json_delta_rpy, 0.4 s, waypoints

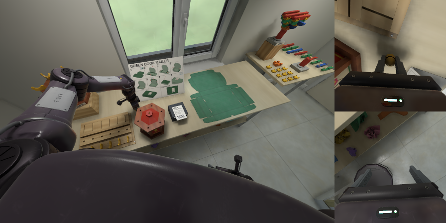R 230 -260 88, 34 0 -94, 0 -100 0, 110. L 531 357 34, 0 0 -100, 73 68 0, 27. Base. Camera 121 16 772, 51 11 -85, 22 -98 0

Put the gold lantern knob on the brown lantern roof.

{"right": {"position": {"x": -0.4, "y": 0.2, "z": 0.1}}, "left": {"position": {"x": -22.8, "y": -36.3, "z": 146.1}, "rotation": {"roll": -0.1, "pitch": 0.0, "yaw": 10.1}, "grip": 0.00}, "base": {"forward": -0.2, "left": -0.1, "turn_left": 0.0}}
